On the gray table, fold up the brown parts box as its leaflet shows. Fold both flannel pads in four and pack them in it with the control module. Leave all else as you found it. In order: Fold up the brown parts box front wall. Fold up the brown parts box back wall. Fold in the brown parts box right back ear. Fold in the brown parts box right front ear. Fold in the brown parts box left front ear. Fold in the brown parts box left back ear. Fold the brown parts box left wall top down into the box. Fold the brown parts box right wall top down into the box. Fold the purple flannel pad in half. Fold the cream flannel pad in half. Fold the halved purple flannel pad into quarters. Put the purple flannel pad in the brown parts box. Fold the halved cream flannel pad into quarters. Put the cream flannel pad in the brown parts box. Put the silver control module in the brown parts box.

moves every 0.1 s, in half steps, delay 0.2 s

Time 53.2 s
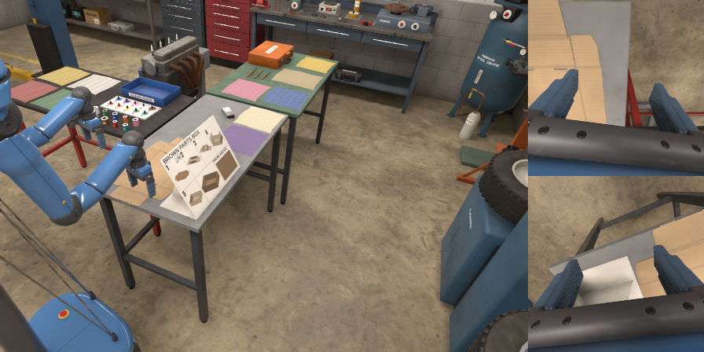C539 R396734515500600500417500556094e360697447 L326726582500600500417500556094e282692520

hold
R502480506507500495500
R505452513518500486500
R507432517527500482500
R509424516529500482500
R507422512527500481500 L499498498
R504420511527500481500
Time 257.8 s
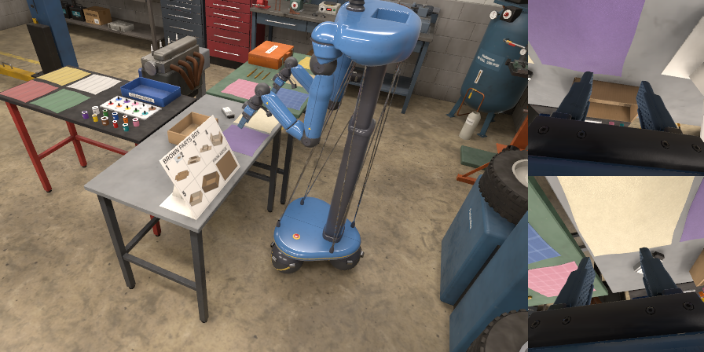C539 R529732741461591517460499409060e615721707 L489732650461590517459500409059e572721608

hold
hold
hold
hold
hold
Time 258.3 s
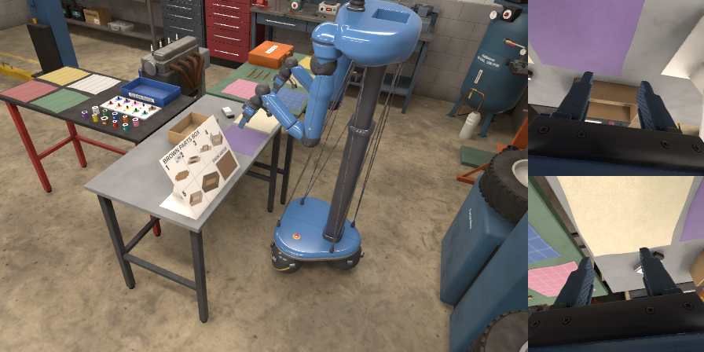C539 R529732741461591517460500409060e615721707 L489731649461590517459500409059e572721608

R490508485503486497500 L499508503496514500500
R479516470503474492497 L494516507493526499500
R475520465503470492500 L493520509490530497500
R473520466503470492500 L493522509490530497500
R476520467505470491500 L492520507490530497500
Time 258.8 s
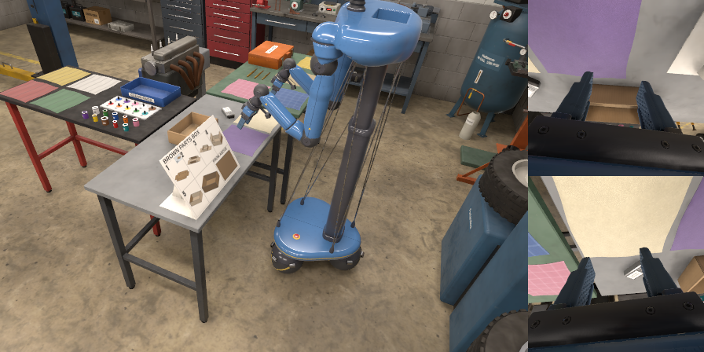C539 R526734737463592514471503404060e614721707 L488734650464591519448497415059e571721608

R478520466505468491500 L494518507490530497500
R478518466503468492500 L494518507490530497500
R476518467503470492500 L494518507490530497497
R476520467505470491500 L494520507490530497500
R476520467505470491497 L494520507490530497500
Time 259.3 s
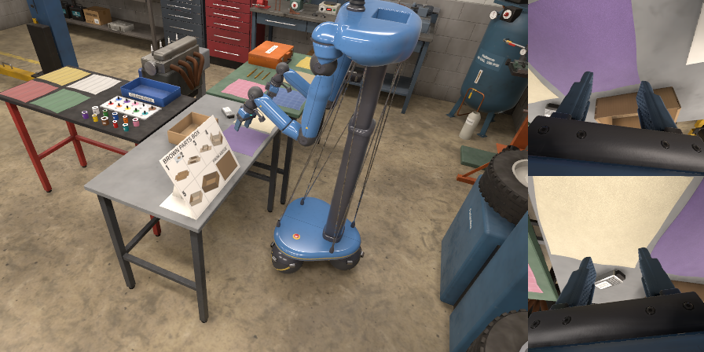C539 R520739728467594508498508400057e609721708 L486739652471594519427492432059e567721610

R476518467503470492500 L492520507490530497500
R476518467503470492500 L492518507492530497500
R478520466503470492500 L495518509492530497500
R478518466503470492500 L494520507491530499500
R478518466505470491500 L494520507490530497500
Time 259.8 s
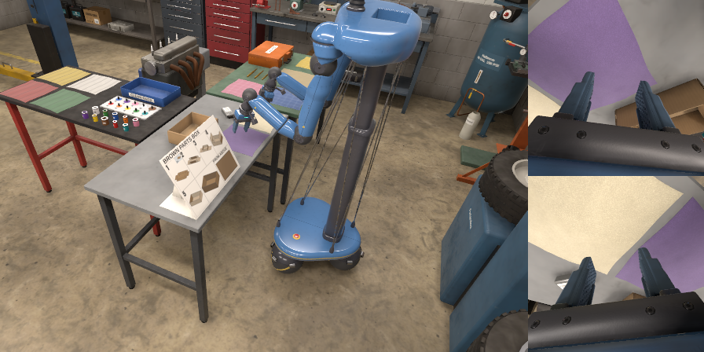C539 R513745719473596503528511405057e602720708 L485745654479596518411489457056e563720612

R476518467505470491500 L494518507490530497497
R476520467503470492500 L493518505490530497500
R477520468503470492500 L493520505490530497500
R477518468505470491497 L494520507490530497500
R478518468505470491500 L494518507491530499500
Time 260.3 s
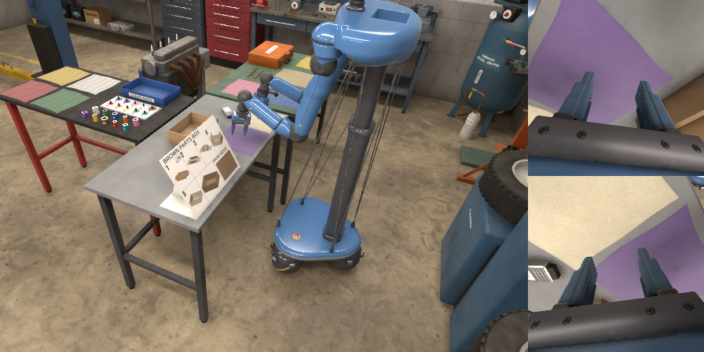C539 R507750709481598501555511417054e594718707 L483750656486598514402488485056e558720615

R478518468503470492500 L493518505491530499500
R477518468503470492500 L493518505490530497500
R477518468503470492500 L494518507490530497500
R477518468504470494500 L494520507490530497497
R477518468506470493500 L491520506490530497500
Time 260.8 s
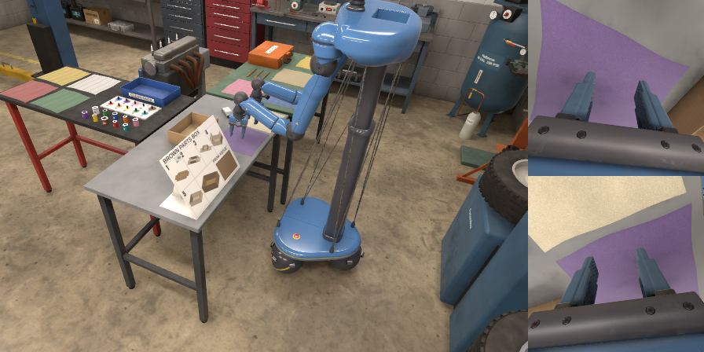C539 R499756700490599500579508440051e584715705 L481756658492599508402491519053e554718617

R479518470505472491500 L493516503492528497500
R488510481502482495500 L496510501496518500500
hold
L503498501500500500500
hold
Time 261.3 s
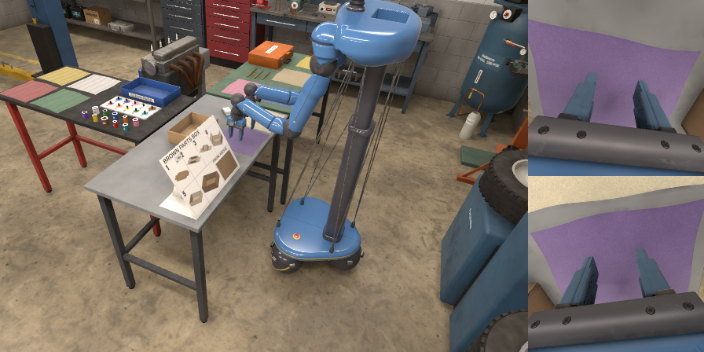C539 R494761693496600502591505460051e576711701 L479761659495600502409495541050e551717620

hold
hold
hold
R496520501499500498500 L498520501499500498500
R493538503498500494500 L498538501498500494500
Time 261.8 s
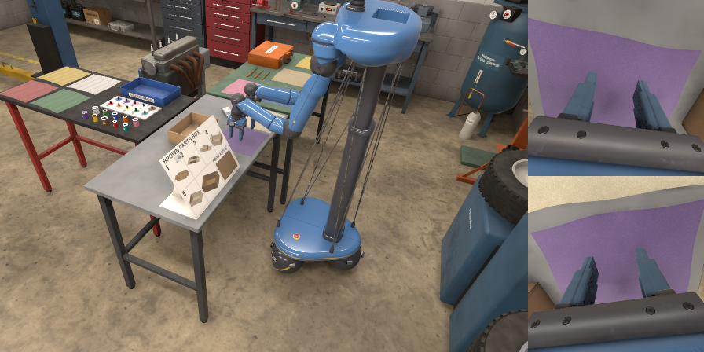C539 R495760693495600502591505459051e576711701 L479760659495600502409495541050e551717620

R494540502497500493500 L498540501497500493500
R498534501498500494500 L498534501498500494500
R500526500 L500526500
R502516499 L502516499
R502510499 L502510499
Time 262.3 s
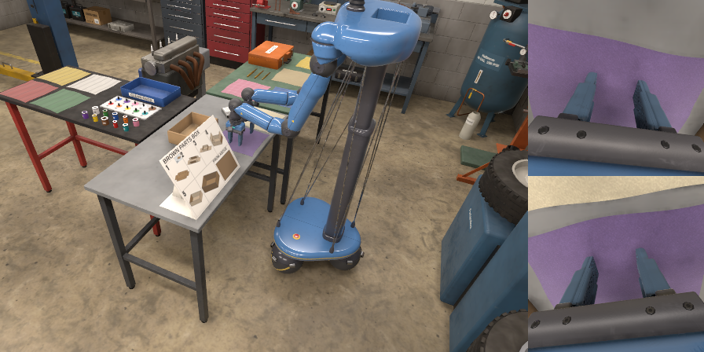C539 R493770693500600500591500459051e573710702 L479770659500600500409500541050e549717621

R502508499 L502508499
R500506500 L500506500
hold
R500504500500500500497 L500504500
R500504500500500500496
R500504500500500500508
hold
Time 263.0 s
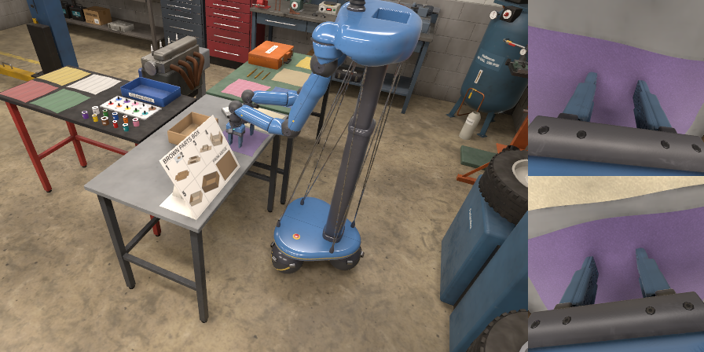C539 R494772693500600500591500459051e573710702 L479772659500600500409500541050e549717621

hold
hold
hold
hold
hold
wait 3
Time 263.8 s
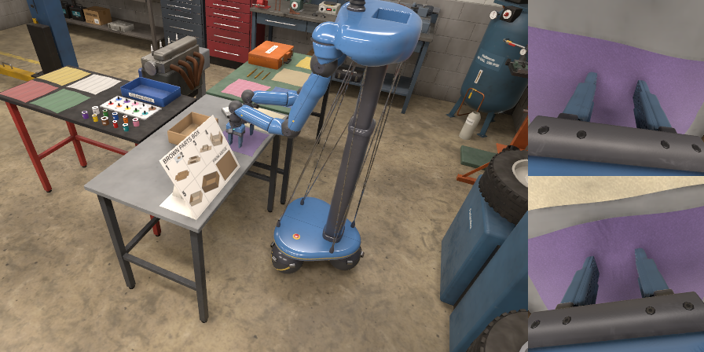C539 R493772693500600500591500459049e573710702 L479772659500600500409500541050e549717621

hold
hold
R501506502500500500495 L500506500500500500494
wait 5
R500506500500500500494 L500506500500500500495
hold
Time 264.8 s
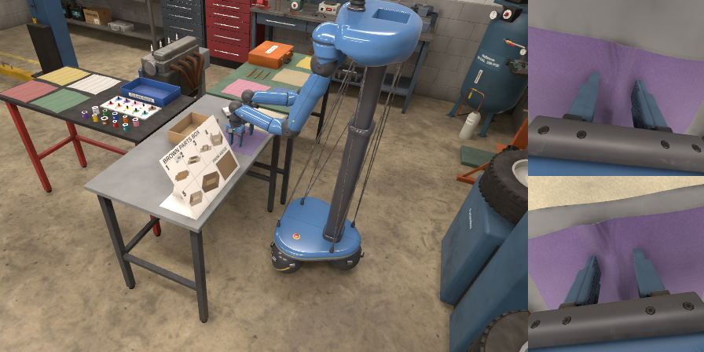C539 R494772693500600500591500459045e573710702 L479772659500600500409500541044e549717621

hold
hold
R501506502500500500494 L500506500500500500494
hold
hold
hold
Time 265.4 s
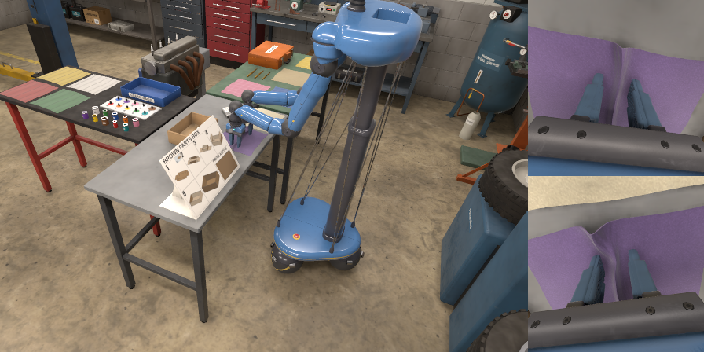C539 R494772693500600500591500459034e573710702 L479772659500600500409500541034e549717621

R500506500500500500494 L498506501500500500494
hold
hold
L500506500
R501506502500500500495 L500506500500500500494
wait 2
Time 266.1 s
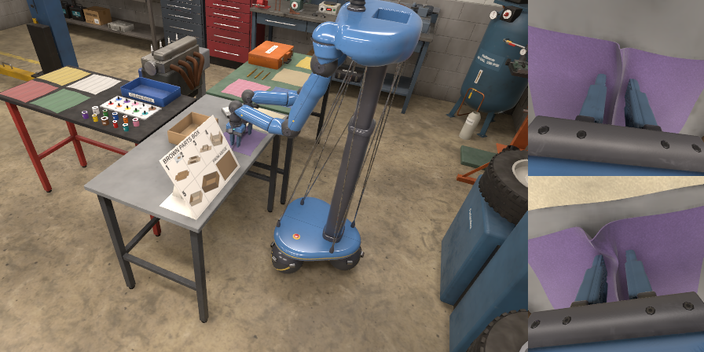C539 R494772693500600500591500459027e573710702 L479772659500600500409500541027e549717621

hold
R500506500502500499494 L500506500500500500494
hold
hold
hold
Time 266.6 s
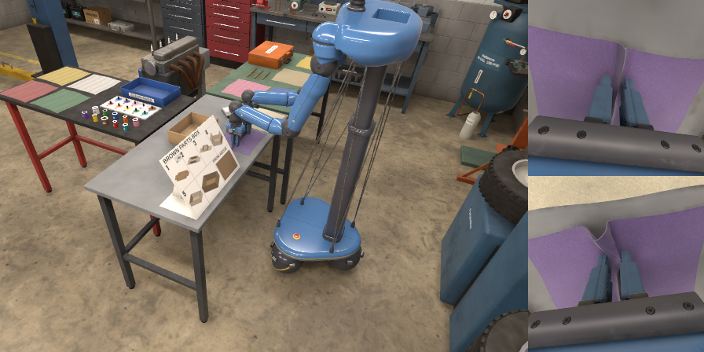C539 R494772693500600500591501460017e573710702 L479772659500600500409500541016e549717621

R501506502499500498494 L500506500500500500494
hold
R500506500500500500500
R500506500500500500496 L498506501499500498497
L498506501499500498497
R501506502 L500506500500500500500
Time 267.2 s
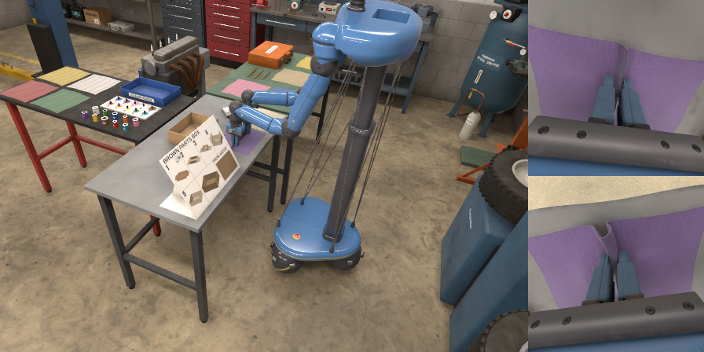C539 R494772693500600500591500460011e573710702 L479772659500600500409500541011e549717621

L500506500500500500495
hold
hold
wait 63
R498500501
hold
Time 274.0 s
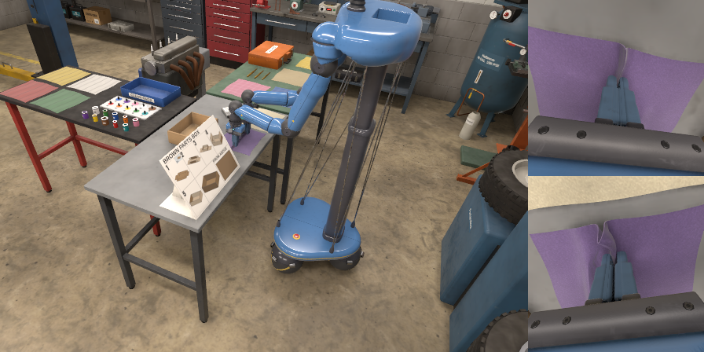C539 R493772693500600500591500460007e573710702 L479772660500600500409500541002e548717621

R500502500500500500495
hold
hold
hold
R498502501500500500510
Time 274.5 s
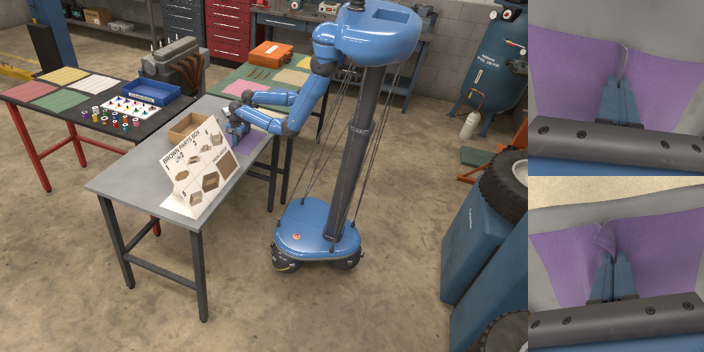C539 R493772693500600500592500460005e573710702 L479772660500600500409500541002e548717621

R498502501500500500511
hold
hold
hold
hold
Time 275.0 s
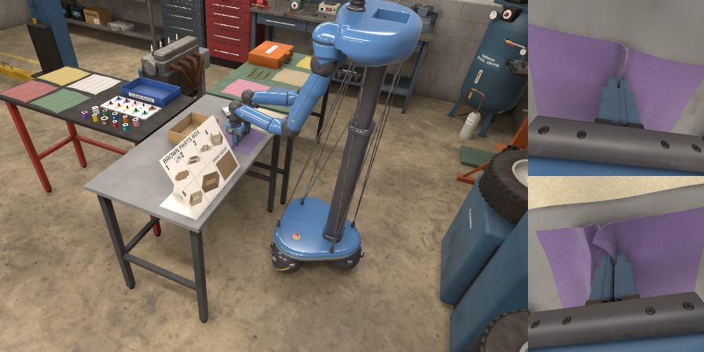C539 R493772693500600500592500460013e573710702 L479772660500600500409500541002e548717621

R500500500500500500493
R500500500500500500493
R498502501500500500495
hold
hold
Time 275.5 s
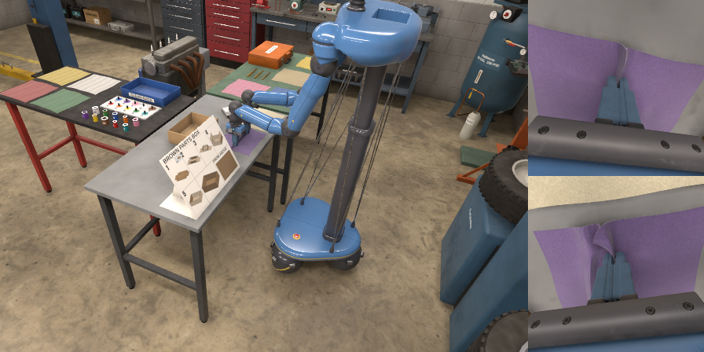C539 R493772693500600500592500460003e573710702 L479772660500600500409500541002e548717621

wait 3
R501492502 L500496500
R503482501 L500482500
R501468502501500502500 L496466501501500504500
R499458503502500506500 L496456500502500506500
R496452501504500505500 L496452500502500506500
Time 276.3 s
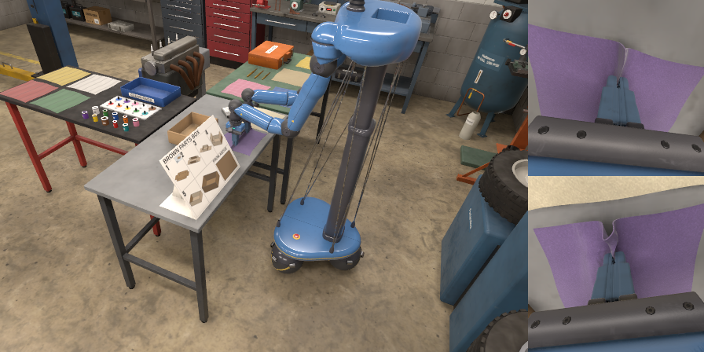C539 R493769693499600500592500460002e573710702 L479769660500600500409500541002e549717621

R494452502504502505500 L494452502503500507500
R491454506503502507500 L491454504503500507500
R490456506503500507500 L489456504503500507500
R488456507505500507500 L487454505503500507500
R485456506506500509500 L485456506503500507500
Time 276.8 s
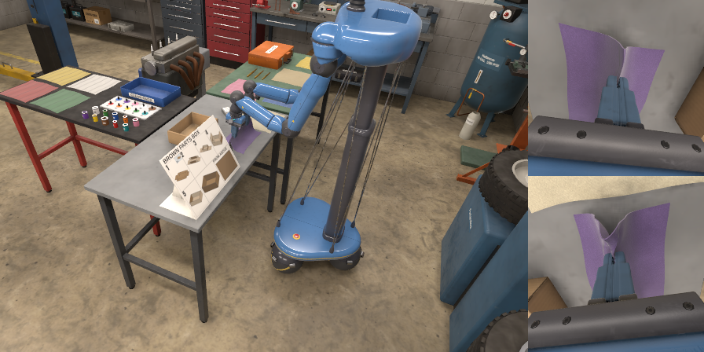C539 R492756694493600503591507459002e574711702 L477756660493600503409493541002e549717621

R483458507503500507500 L483458505503500507500
R482460509502500506500 L481460506503500507500
R480460510503500507500 L480460508503500507500
R480464510504500505500 L480464508500500506500
R488478507503500503500 L489478504
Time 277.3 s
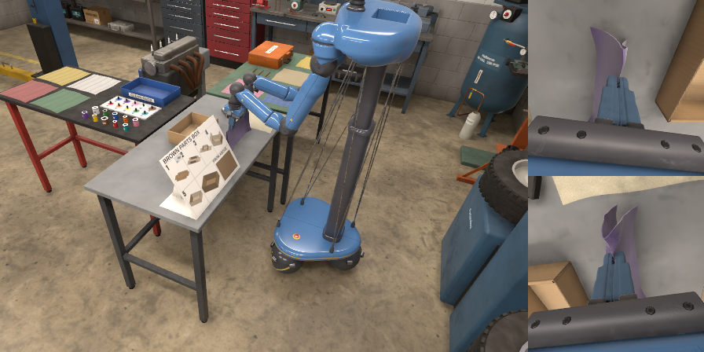C539 R487744696486599506590515460002e572709701 L472744662486599507410485540002e546716622

L496492501501500502500
hold
hold
hold
hold
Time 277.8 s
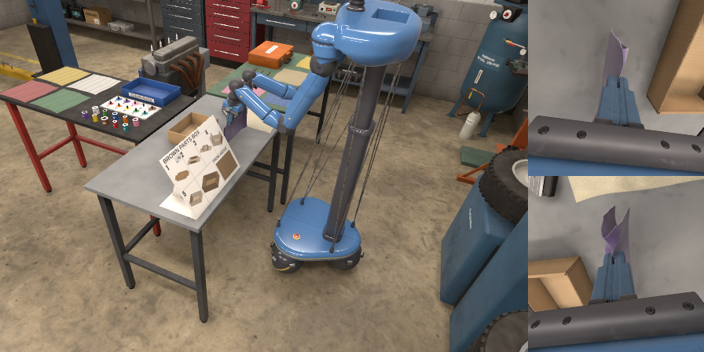C539 R485741697484598507590517460002e570708701 L470740663484598507410483540002e543715624

hold
hold
hold
hold
hold
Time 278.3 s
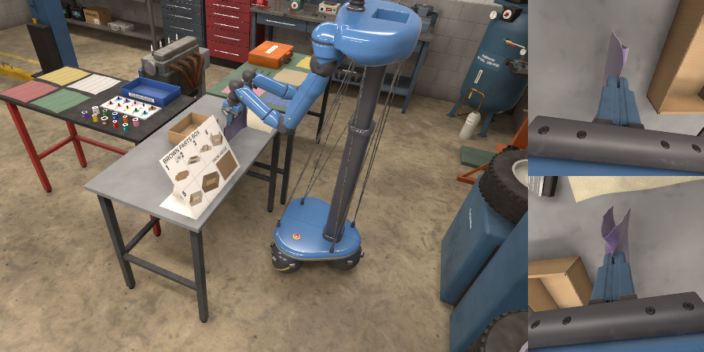C539 R485741697484598507590517460002e570708701 L470741663484598507410483540002e544715624

hold
hold
hold
hold
hold
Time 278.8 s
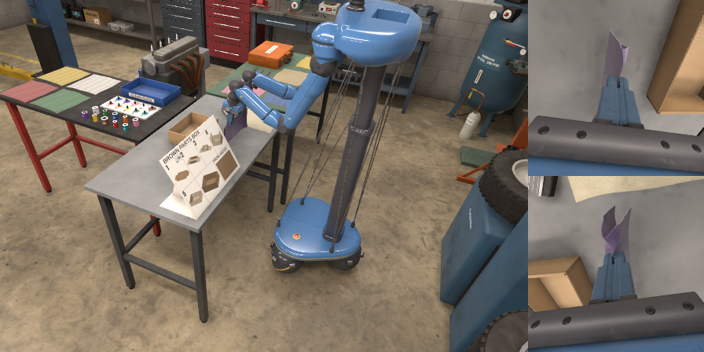C539 R485741697484598507590517460002e570708701 L470741663484598507410483540002e544715624

hold
hold
hold
hold
hold
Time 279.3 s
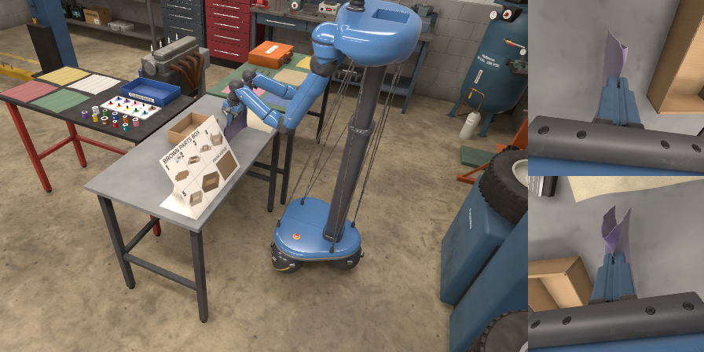C539 R485741697484598507590517460002e570708701 L470741663484598507410483540002e544715624

hold
hold
hold
hold
R511514496502500506500 L510516494502500506500
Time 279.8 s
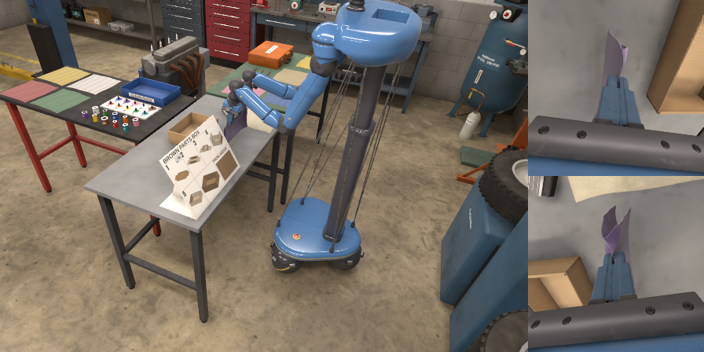C539 R485741697484598507590517460002e570708701 L470741663484598507410483540002e544715624

R522530491504500511500 L522532489504500511500
R528534489504500511500 L527534487504500511500
R528530489506500510500 L527528487504498511500
R528530489506500510500 L527528487504498511500
R526530490504500511500 L525530488504500511500
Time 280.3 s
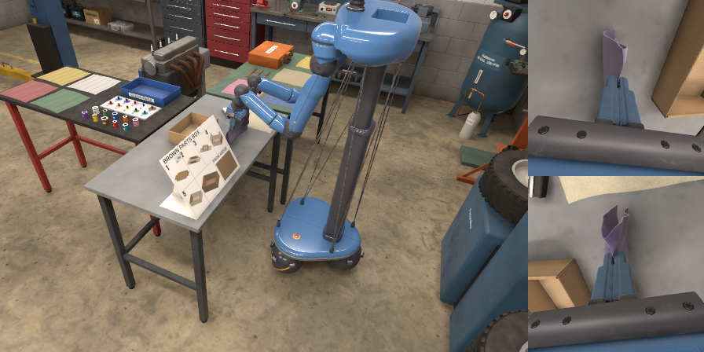C539 R489747695477597510588525460002e577712701 L474747661478597510412475540002e551718620

R526528490504500511500 L526530490504500511500
R528528489507500512500 L528528489505500513500
R530528488505500513500 L529528486505500513500
R530526488505500513500 L531528485505500513500
R528524489505500513500 L529526486505500513500
